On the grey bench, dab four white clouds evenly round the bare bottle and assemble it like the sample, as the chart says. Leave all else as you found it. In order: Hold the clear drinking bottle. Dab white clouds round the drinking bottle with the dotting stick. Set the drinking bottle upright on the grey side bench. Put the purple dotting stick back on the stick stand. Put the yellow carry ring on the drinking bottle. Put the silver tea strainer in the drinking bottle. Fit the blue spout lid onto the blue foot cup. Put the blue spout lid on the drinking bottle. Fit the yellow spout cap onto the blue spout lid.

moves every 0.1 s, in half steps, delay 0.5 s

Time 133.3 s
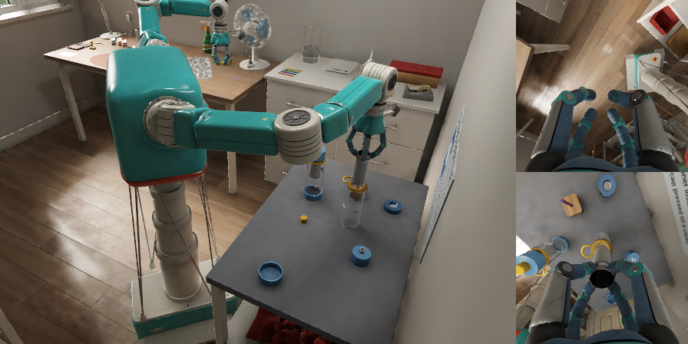C535 R575633470500600500473500404029t500479623i521500623m500522622r478500623e522594423 L461635657500600500580500440028t500521623i521500623m500480623r480500623e388580658

R497514500
R497530500
R497542500
R497548500
R499548499
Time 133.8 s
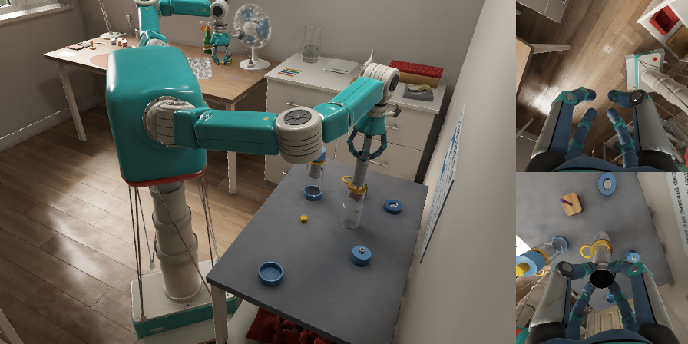C535 R575634470500600500473500404029t500479623i521500623m500522622r478500623e522594423 L461635657500600500580500440028t500521623i521500623m500480623r480500623e388580658

R499542499
R497536500i489500495m499490497
R499528501m499490497
R497522500m499490496
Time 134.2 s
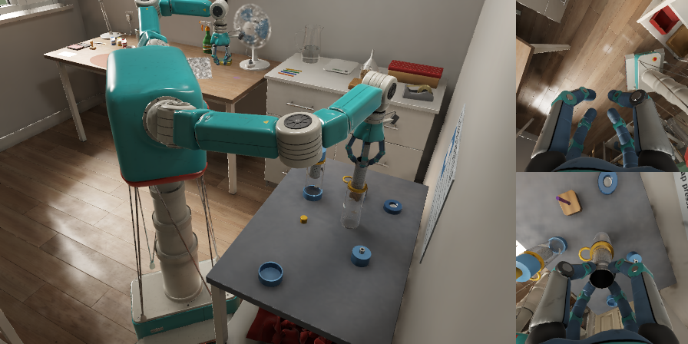C535 R575642470500600500473500404029t500479623i521500623m500522622r478500623e522598422 L461635657500600500580500440028t500521623i521500623m500480623r480500623e388580658

R497514500
R497508500
Rm499490496
Rt500508496i487500494m499488495r513500494
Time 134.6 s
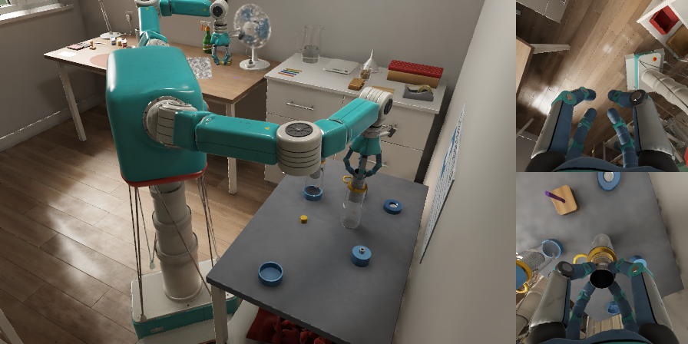C535 R575652470500600500473500404029t500479623i521500623m500522623r478500623e522602421 L461635657500600500580500440028t500521623i521500623m500480623r480500623e388580658

Rt500509496i485500494m499487495r514500494
Rt500510496i484500493m499485494r516500493
Rt500508497i488500495m499489496r512500495
Rt500503499i496500499m500496499r504500499
